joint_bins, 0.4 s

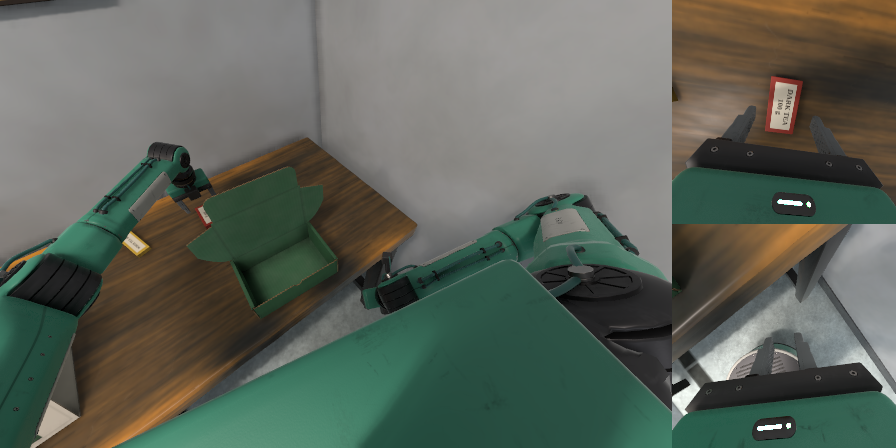R joints 42 60 -101 136 12 -80 103, 325 -251 750, 36 -8 -93, -21 -98 0, 31. L joints 68 13 -66 47 55 -80 44, 807 158 853, 18 3 -98, 23 -97 1, 81. Torso joints 661. Base. Head -24 52. Camera 124 -32 1445, 56 -25 -79, -40 -91 0

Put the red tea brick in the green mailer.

128 128 128 128 128 128 128 71 121 119 128 108 124 141 123 187 128 128 128 128 128 128
